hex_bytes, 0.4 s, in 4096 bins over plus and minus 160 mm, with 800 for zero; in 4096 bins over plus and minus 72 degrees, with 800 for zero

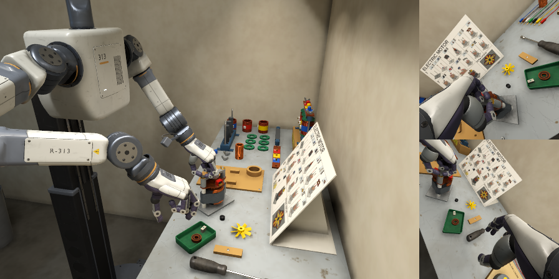R -93 449 580, -3 100 -2, 96 3 28, 54, tips 15 12 124, 24 82 126, 6 81 126, -10 40 66, -21 39 59. L -25 512 865, 2 100 6, -95 0 31, 1, tips 17 -35 107, 18 -58 109, 6 -44 74, -10 -40 66, -21 -39 60. Base. Camera 644, 0 39 92, 100 1 0

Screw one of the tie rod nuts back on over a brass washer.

8008008008008008006FA8008008008008008008008008008008008008008008008027FA7FF80780090EFF080A8067EC8128217E28018047DF8018007D88037F47E7800800800
